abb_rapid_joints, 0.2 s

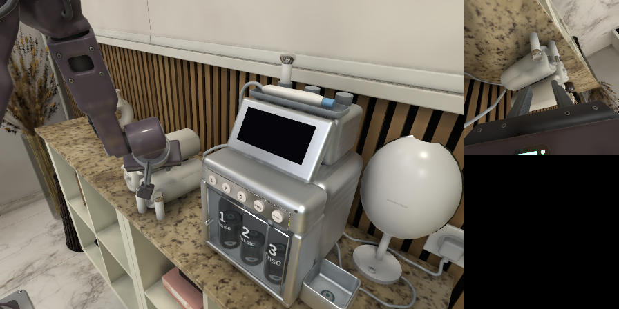R joints -3 26 7 141 -59 -38 12, 498 185 154, 39 64 -66, -86 51 0, 45. Camera 202 -343 504, 65 59 -47, 68 -73 2
MoveAbsJ [-3.2,25.8,7.4,141.4,-58.6,-38.2,12.3], vmax, fine, tool0;
g_MoveTo 44.5;

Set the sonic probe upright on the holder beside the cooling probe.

MoveAbsJ [-2.6,31.5,6.5,140.9,-60.8,-38.4,7.0], vmax, fine, tool0;
